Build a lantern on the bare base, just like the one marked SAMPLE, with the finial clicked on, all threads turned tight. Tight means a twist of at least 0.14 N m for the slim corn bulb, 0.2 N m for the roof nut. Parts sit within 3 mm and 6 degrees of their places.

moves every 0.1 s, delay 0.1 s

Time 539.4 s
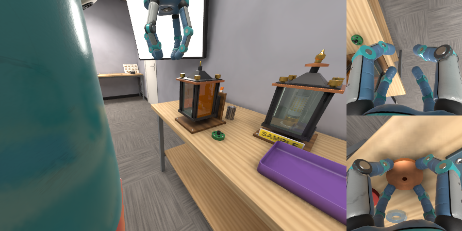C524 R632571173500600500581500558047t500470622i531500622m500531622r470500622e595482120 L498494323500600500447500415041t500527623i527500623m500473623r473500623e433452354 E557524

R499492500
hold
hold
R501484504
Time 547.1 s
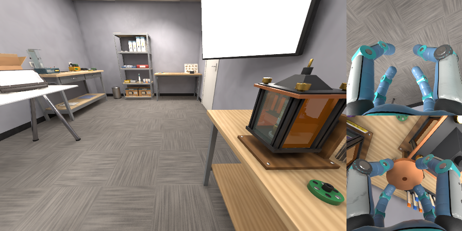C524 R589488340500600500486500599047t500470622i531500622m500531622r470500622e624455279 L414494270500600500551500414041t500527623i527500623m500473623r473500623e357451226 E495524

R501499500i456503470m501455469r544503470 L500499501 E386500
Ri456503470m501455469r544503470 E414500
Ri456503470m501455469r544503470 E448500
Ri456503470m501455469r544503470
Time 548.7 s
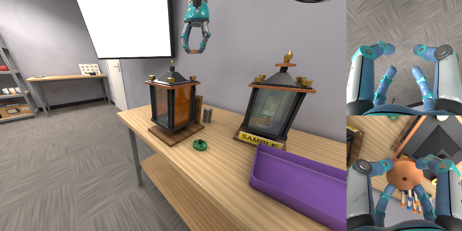C524 R515489373500600499444501583047t500470622i531500622m500531622r470500622e570456333 L404494228500600500584500445041t500527623i527500623m500473623r473500623e373451163 E469524

R465501509i456503470m501455468r544503470
R474501507i456503470m501455468r544503470
R486500504i456503470m501455468r544503470
Ri456503470m501455468r544503470
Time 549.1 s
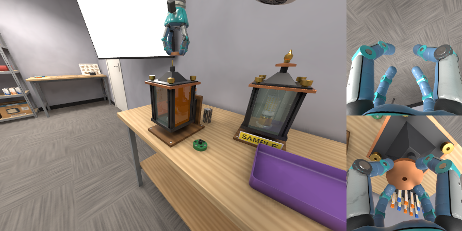C524 R501491377500600499444501583047t500470622i531500622m500531622r470500622e555456333 L404494228500600500584500445041t500527623i527500623m500473623r473500623e373451163 E469524

R501498499501500500500i456503470m501455468r544503470
R501498499t500531483i456503470m501455468r544503470
R500499499i456503470m501455468r544503470
R498503497i456503470m501455468r544503470
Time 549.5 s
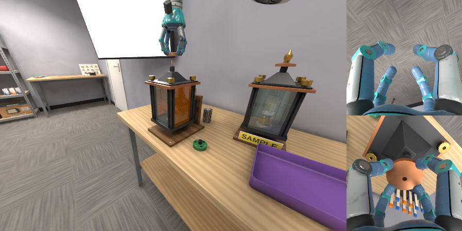C524 R501491378500600500444500583047t500470622i531500622m500531622r470500622e555455333 L404494228500600500584500445041t500527623i527500623m500473623r473500623e373451163 E469524

R496507494i456503470m501455468r544503470
R497507494i456503470m501455468r544503470
R499504497i456503470m501455468r544503470
R501503499i456503470m501455468r544503470
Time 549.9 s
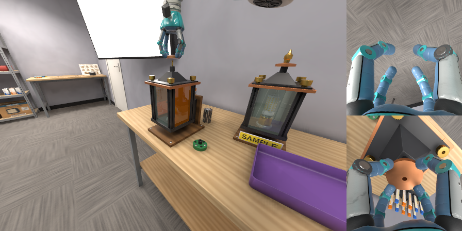C524 R500494376500600500444500583047t500470622i531500622m500531622r470500622e556457333 L404494228500600500584500445041t500527623i527500623m500473623r473500623e373451163 E469524

R501502499i456503470m501455468r544503470
R500502499i456503470m501455468r544504470
R500502499i456503470m501455468r544504470
Ri456503470m501455468r544504470
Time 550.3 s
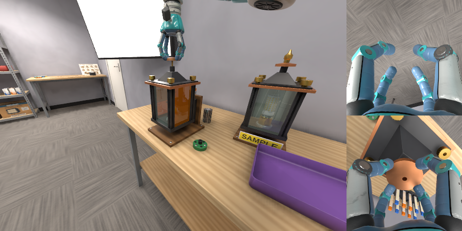C524 R500496376500600500444500583047t500470622i531500622m500531622r470500622e556458333 L404494228500600500584500445041t500527623i527500623m500473623r473500623e373451163 E469524

Ri456503470m501455468r544504470
Ri456504470m501455468r544504470
Ri456504470m501455468r544504470
R501499500i456504470m501455468r544504470
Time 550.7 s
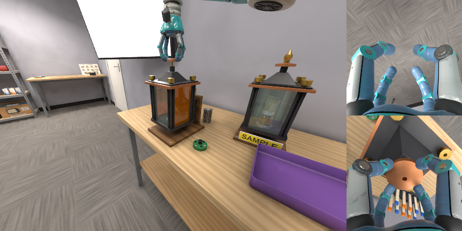C524 R500496376500600500444500583047t500470622i531500622m500531622r470500622e556458333 L404494228500600500584500445041t500527623i527500623m500473623r473500623e373451163 E469524

R501503500i456504470m501455468r544504470
R500508499i456504470m501455468r544504470
R500508499i456504470m501455468r544504470
R500507499i456504470m501455468r544504470
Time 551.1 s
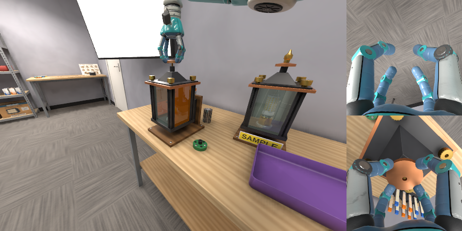C524 R500499376500600500444500583047t500470622i531500622m500531622r470500622e557460334 L404494228500600500584500445041t500527623i527500623m500473623r473500623e373451163 E469524

Ri456504470m501455468r543504470
R501500499i456504470m501455468r543504470
Ri456504470m501455468r544504470
Ri456504469m501455467r543504470
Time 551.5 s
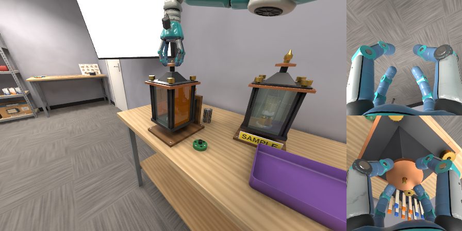C524 R500500376500600500444500583047t500470622i531500622m500531622r470500622e557461334 L404494228500600500584500445041t500527623i527500623m500473623r473500623e373451163 E469524

Rt500527486i460503475m501459474r539503476
Rt500512496i481502493m500480493r519502493
Rt500499500i500500501m500500501r500500501
Rt500498500i501500500m500502500r499500500
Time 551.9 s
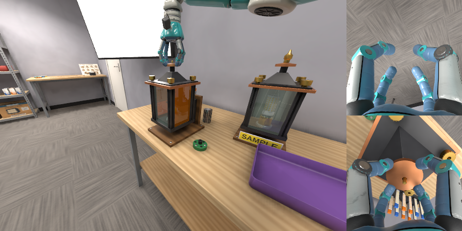C524 R500500376500600500444500583049t500469623i532500622m500531623r469500623e557461334 L404494228500600500584500445041t500527623i527500623m500473623r473500623e373451163 E469524

Rt500498500i502500500m500503500r498500500
Rt500497500i503500500m500503500r497500500
Ri502500500m500502500r498500500
hold
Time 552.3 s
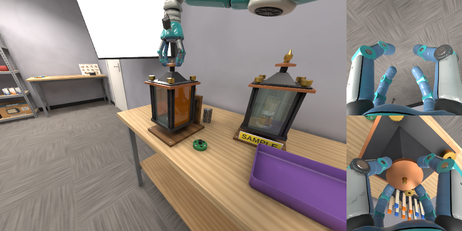C524 R500500376500600500444500583056t500466623i535500623m500535623r466500623e557461334 L404494228500600500584500445041t500527623i527500623m500473623r473500623e373451163 E469524

Rt500498500i502500500m500502500r497500500
R500496500t500493500i507500500m500507500r492500500
R500493500r492500500
R502486498t500494500m500506500
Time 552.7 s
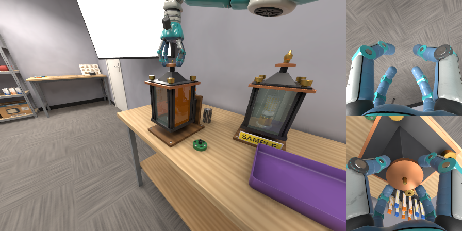C524 R500500376500600500444500583064t500461623i538500623m500538623r462500623e557460334 L404494228500600500584500445041t500527623i527500623m500473623r473500623e373451163 E469524

R505477496e504488498
R516478489e519487499
R529484480
R536494475
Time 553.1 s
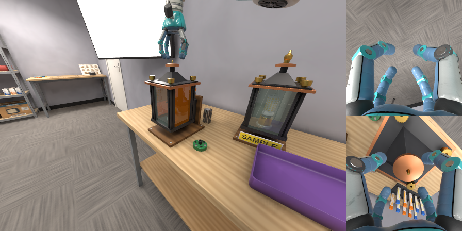C524 R506491371500600500444500583072t500457623i542500623m500542623r458500623e566456333 L404494228500600500584500445041t500527623i527500623m500473623r473500623e373451163 E469524

R538502474
R538508474
R537510474
R537510474500500500500
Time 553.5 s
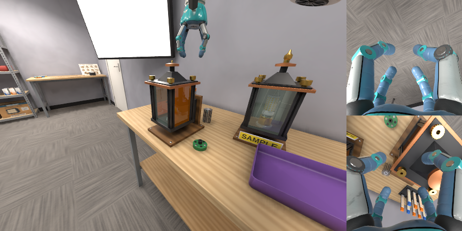C524 R521494361500600500444500583072t500457623i542500623m500542623r458500623e587458330 L404494228500600500584500445041t500527623i527500623m500473623r473500623e373451163 E469524

R535510476
R529508479
R522506484
R513503491
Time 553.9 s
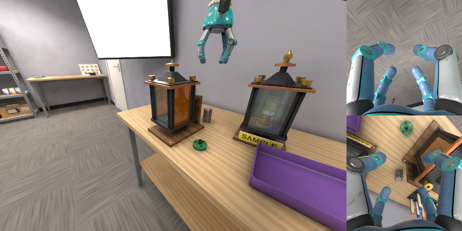C524 R535498351500600501444499583072t500457623i542500623m500542623r458500623e602457323 L404494228500600500584500445041t500527623i527500623m500473623r473500623e372451163 E469524

R505500497
hold
hold
R501499500 L501499500
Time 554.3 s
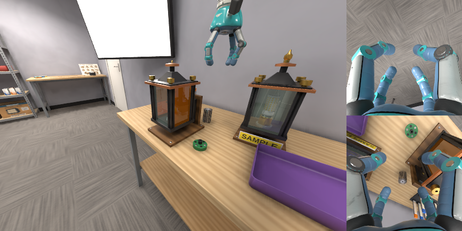C524 R537499350500600500444500583072t500457623i542500623m500542623r458500623e603457322 L404494228500600500584500445041t500527623i527500623m500473623r473500623e373451163 E469524

B495501495
B485501484
B473501474
B462499467
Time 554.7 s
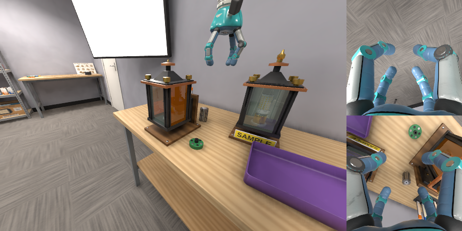C524 R537499350500600500444500583072t500457623i542500623m500542623r458500623e604457321 L404494228500600500584500445041t500527623i527500623m500473623r473500623e373451162 E469524

R502497497 L502498498 B452499455
R502498498 B446498440
B442498430
B439498420
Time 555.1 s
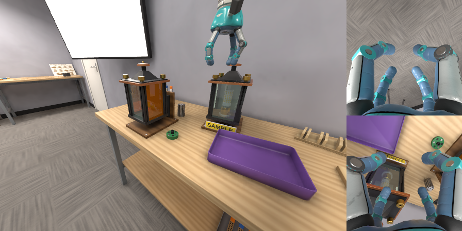C524 R537499350500600500444500583072t500457623i542500623m500542623r458500623e608457316 L405494228500600500584500445041t500527623i527500623m500473623r473500623e373451164 E469524

R501498498 L500499499 B439497418
L500499500 B442496415
B448496415
R500500502 B455497418
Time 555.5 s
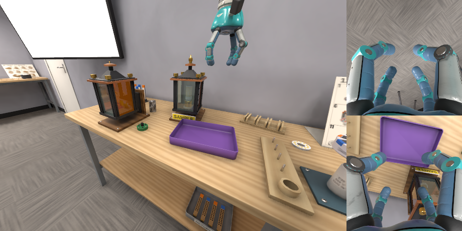C524 R538499350500600500444500583072t500457623i542500623m500542623r458500623e607457318 L405494228500600500584500445041t500527623i527500623m500473623r473500623e372451165 E469524

B465496429
B477495442
R498500502 B490495456
L499500502
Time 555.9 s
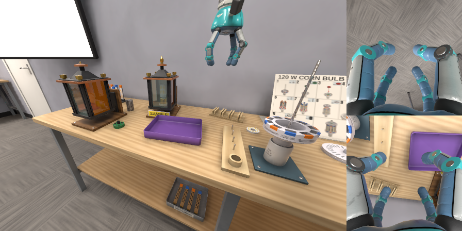C524 R538499350500600500444500583072t500457623i542500623m500542623r458500623e605457321 L405494228500600500584500445041t500527623i527500623m500473623r473500623e371451166 E469524

R497499501e499497500 L498500499
R497498498 L499499496
hold
hold
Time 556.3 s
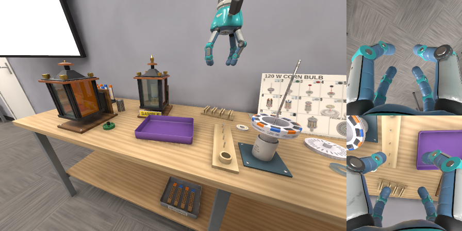C524 R537499350500600500444500583072t500457623i542500623m500542623r458500623e603456322 L405494228500600500584500445041t500527623i527500623m500473623r473500623e372451163 E469524

hold
R500499500
hold
hold
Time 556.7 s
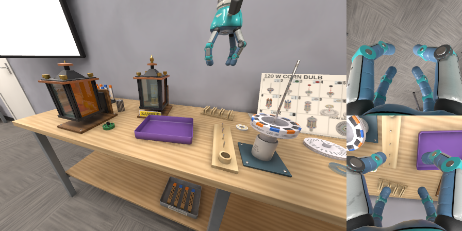C524 R537499350500600500444500583072t500457623i542500623m500542623r458500623e603456322 L405494228500600500584500445041t500527623i527500623m500473623r473500623e372451163 E469524

B500500500 E499500
E486500
E461500
E437500
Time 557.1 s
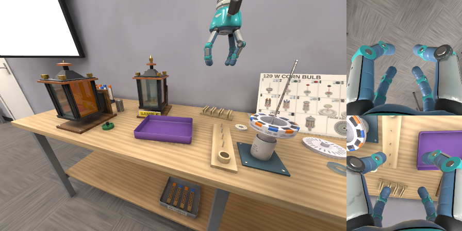C524 R530499352500600500440500580072t500457623i542500623m500542623r458500623e598456328 L405494222500600500587500450041t500527623i527500623m500473623r473500623e376451156 E465524

E430500
E446500
hold
hold
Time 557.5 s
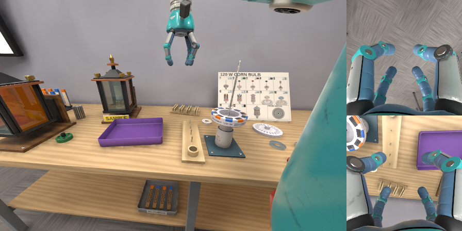C524 R498499355500600500422500562072t500457623i542500623m500542623r458500623e570456349 L409494199500600500596500473041t500527623i527500623m500473623r473500623e398451127 E451524

hold
hold
hold
hold
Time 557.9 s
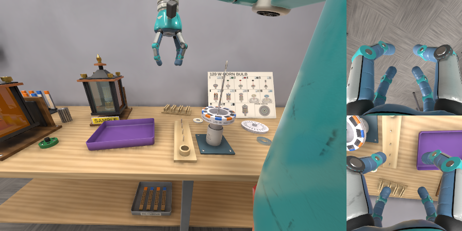C524 R497499355500600500421500561072t500457623i542500623m500542623r458500623e568456350 L409494198500600500597500474041t500527623i527500623m500473623r473500623e399451126 E450524

R513503506500502500500t500502500i499500500m500499500r502500500
R527508513500504500500t500510500i490500500m500490500r510500500
R538511518500505500500t500512500i488500500m500488500r512500500
R544512521500506500500t500512500i488500500m500488500r512500500
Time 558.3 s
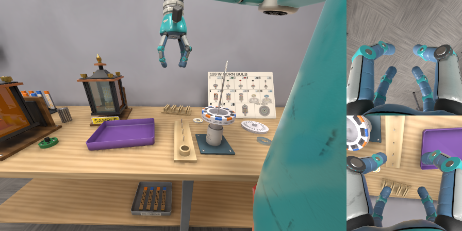C524 R504502359500600500424500564063t500463623i538500623m500538623r462500623e578456347 L409494198500600500597500474041t500527623i527500623m500473623r473500623e399451126 E450524

R546513522500506500500t500505500i495500500m500495500r505500500
R547514522500506500500t500509497i487500496m500486496r514500496
R547514523500507500500t500502500i498500500m500497500r503500500
R547514523500507500500t500501500i498500500m500498500r502500500
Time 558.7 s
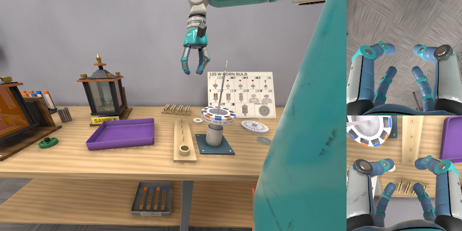C524 R527509371500600500431500573037t500474621i524500621m500525621r476500621e593452338 L409494198500600500597500474041t500527623i527500623m500473623r473500623e399451126 E450524

R546514522500507500500t500513496i482500493m500482493r518500493
R545515522500507500500t500501501i500500501m500500501r500500501
R543518522501506500500t500509497i488500495m500487495r513500495
R541524521501505500500t500494503i509500504m500509504r491500504
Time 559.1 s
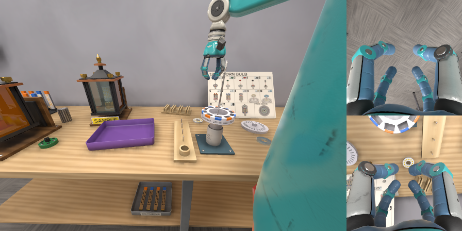C524 R547517381499600500439500579026t500479621i519500620m500519620r482500620e599448331 L409494198500600500597500474041t500527623i527500623m500473623r473500623e399451126 E450524

R536532518500504499500
R532537516500504500500
R530540515500505500500r495500501
R530541515500505500500t500499500
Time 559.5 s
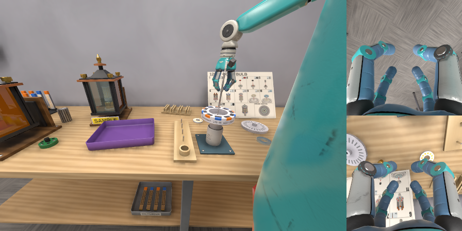C524 R563533388500600500445500583037t500475623i525500623m500525623r475500623e600450332 L409494198500600500597500474041t500527623i527500623m500473623r473500623e399451126 E450524

R530541515500504500500
R531540515501504500500
R530539515501504500500
R528538514500504500500
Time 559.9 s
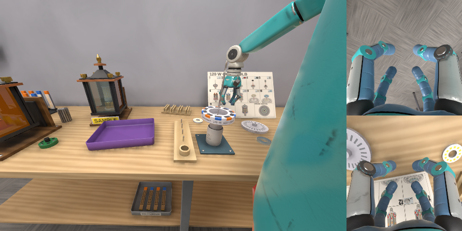C524 R575549394500600500450500586038t500475623i525500623m500525623r474500623e597458337 L409494198500600500597500474041t500527623i527500623m500473623r473500623e399451126 E450524

R522533511500503500500
R515525507501502500500
R508513503
R503503501
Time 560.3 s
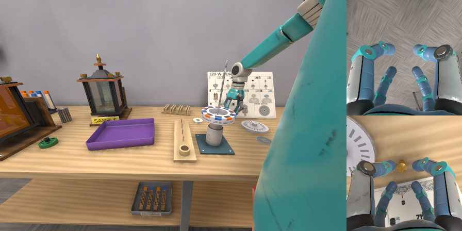C524 R584563398500600500453500588038t500475623i525500623m500526623r474500623e595466340 L409494198500600500597500474041t500527623i527500623m500473623r473500623e399451126 E450524

hold
R499499500
hold
hold
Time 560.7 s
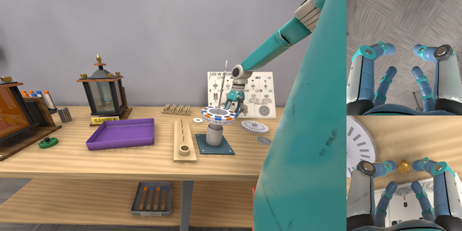C524 R584563398500600500453499588038t500475623i525500623m500526623r474500623e595467340 L409494198500600500597500474041t500527623i527500623m500473623r473500623e399451126 E450524

hold
R499499500
hold
hold
hold
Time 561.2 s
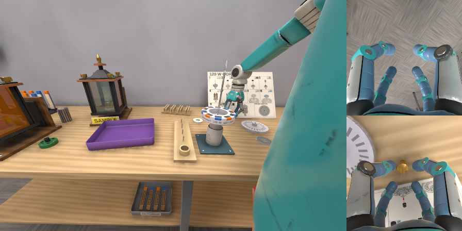C524 R583563398500600501453499588038t500475623i525500623m500526623r474500623e595467340 L409494198500600500597500474041t500527623i527500623m500473623r473500623e399451126 E450524

R503505503e495505504
R506511505t500504500i496500500m500496500r504500500
R504514504t500505500m500495500
R503515501t500505500i495500500m500495500r505500500
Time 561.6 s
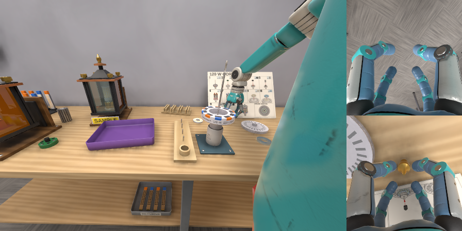C524 R585569400500600500453500588031t500478623i522500623m500522623r477500623e593470342 L409494198500600500597500474041t500527623i527500623m500473623r473500623e399451126 E450524

R501514500t500505500i495500500m500495500r505500500
R500513500t500505500i495500500m500495500r505500500
R500508500t500505500i495500500m500495500r505500500
Rt500505500i495500500m500494500r505500500
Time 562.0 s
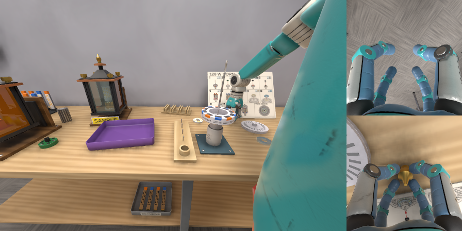C524 R585574400500600500453499588020t500484623i518500623m500517623r482500623e591475343 L409494198500600500597500474041t500527623i527500623m500473623r473500623e399451126 E450524

Rt500505500i501500500m500494500r505500500
Rt500499500i501500500m500499500r505500500
Rt500502499i497500499m500496498r501500499
Rt500515492i478500489m500478487r519500489
Rt500525484i466500477m500466475r530500477
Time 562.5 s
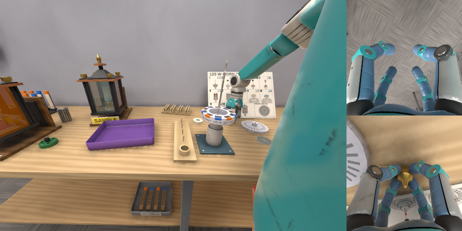C524 R585573400500600501453499588019t500484624i518500623m500516624r485500623e591475343 L409494198500600500597500474041t500527623i527500623m500473623r473500623e399451126 E450524

R500497499t500525483i466500475m500465473r532500475
R501491500t500525483r532500475
R501486500i466500474m500465472
R500483499t500525482i466500473m500464471r533500474
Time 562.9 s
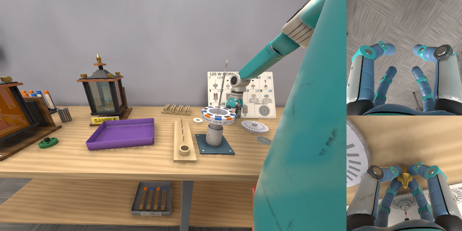C524 R585571400500600501453499588015t500486623i515500623m500515623r487500622e592472342 L409494198500600500597500474041t500527623i527500623m500473623r473500623e399451126 E450524

R500482500t500526481i465500472
R500488500m500463470r534500473
Rt500528479i463500468m500461466r536500469
Rt500530476i460500464m500459462r538500465
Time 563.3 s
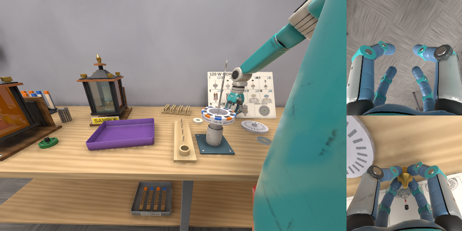C524 R585566400500600501453499588015t500486623i515500623m500515623r487500622e593469342 L409494198500600500597500474041t500527623i527500623m500473623r473500623e399451126 E450524

Rt500531475i459500462m500458460r539500463
R499497499
R493486495
R485474492
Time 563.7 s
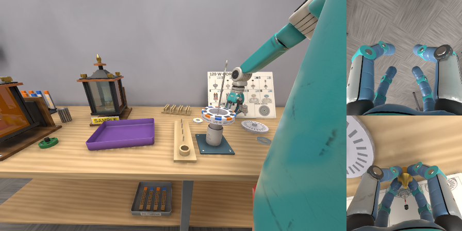C524 R584565399500600500453500588015t500487623i515500623m500515623r487500622e594467341 L409494198500600500597500474041t500527623i527500623m500473623r473500623e399451126 E450524

R478463488
R474457486
R473456485
R472455485
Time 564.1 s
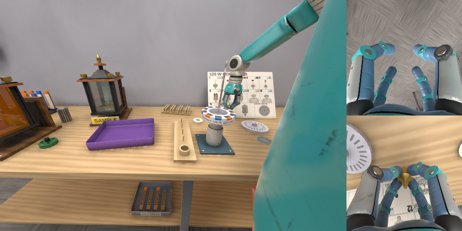C524 R574549395500600501453499588015t500487622i515500623m500515623r487500622e598455336 L409494198500600500597500474041t500527623i527500623m500473623r473500623e399451126 E450524

R473455485
R473456485
R472457485
R470458484
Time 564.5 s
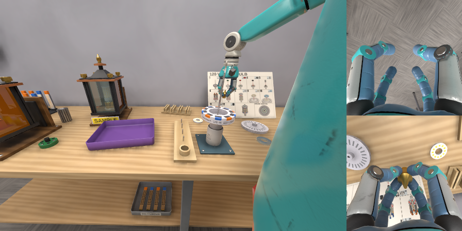C524 R560527387500600501453499588015t500487622i515500623m500515623r487500622e600449331 L409494198500600500597500474041t500527623i527500623m500473623r473500623e399451126 E450524

R464467481
R459477478
R455487477
R453495476
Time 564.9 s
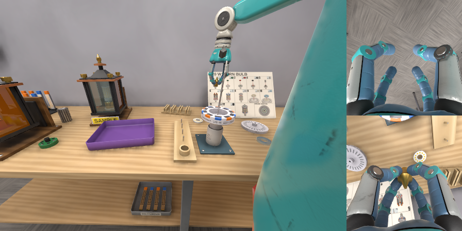C524 R544517380500600501453499588015t500487622i515500623m500515623r487500622e598449333 L409494198500600500597500474041t500527623i527500623m500473623r473500623e399451126 E450524

R452498476
R453498476e477512519
R453498475e474511519
R453498475e468512520
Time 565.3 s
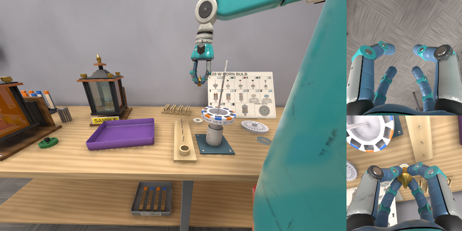C524 R520516368500600501453499588015t500487622i515500622m500515623r487500622e588455342 L409494198500600500597500474041t500527623i527500623m500473623r473500623e399451126 E450524

R453499475
R454499477
R462499480
R472498485500501500500
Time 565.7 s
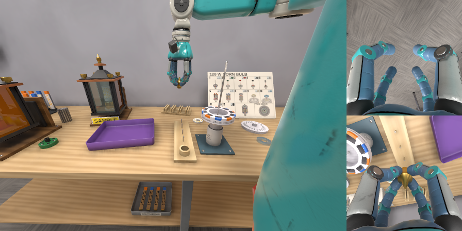C524 R502516358500600500453500588015t500487622i515500622m500515623r487500622e573461349 L409494198500600500597500474041t500527623i527500623m500473623r473500623e399451126 E450524

R485498492
hold
hold
hold
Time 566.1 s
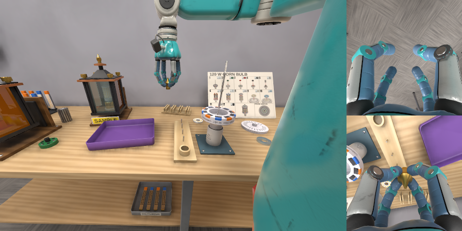C524 R496516356500600500454500589015t500487622i515500622m500515623r487500622e569462351 L409494198500600500597500474041t500527623i527500623m500473623r473500623e399451126 E450524

hold
hold
R501499499
hold
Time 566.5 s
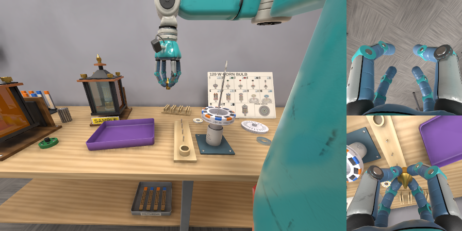C524 R496516356500600500454500589015t500487622i515500622m500515623r487500622e569462350 L409494198500600500597500474041t500527623i527500623m500473623r473500623e399451126 E450524

hold
hold
B503500503
B511500513
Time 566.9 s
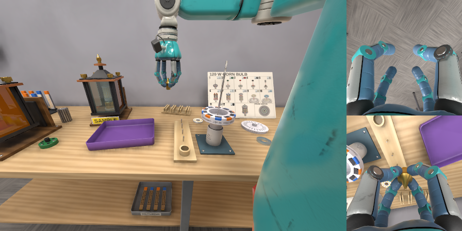C524 R496516355500600500454500589015t500487622i515500622m500515623r487500622e569462351 L409494198500600500597500474041t500527623i527500623m500473623r473500623e399451126 E450524

B523501528
B534501543
L497500500 B544502555
R499499500 B553503566
